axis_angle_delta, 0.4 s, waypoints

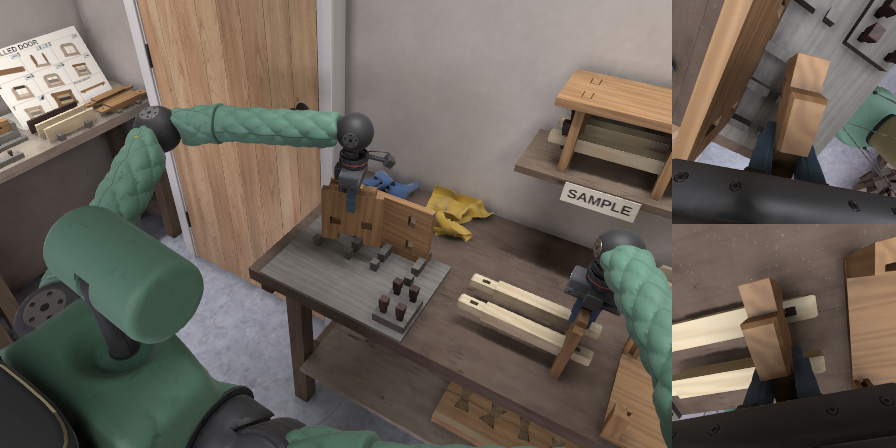R 743 -558 122, 0 5 -100, 0 -100 -5, 20. L 734 21 202, 0 1 -100, -95 -30 0, 20. Base. Camera -152 -512 989, 64 42 -64, 55 -84 0

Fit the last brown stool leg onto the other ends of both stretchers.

right position: 0.0 0.0 -0.2; rotation: 0.98 0.20 -0.07 0.6; gripper: 0.0
left position: -2.1 -7.1 1.6; rotation: -0.01 -0.01 1.00 17.3; gripper: 0.0
base: 0.0 0.0 0.0
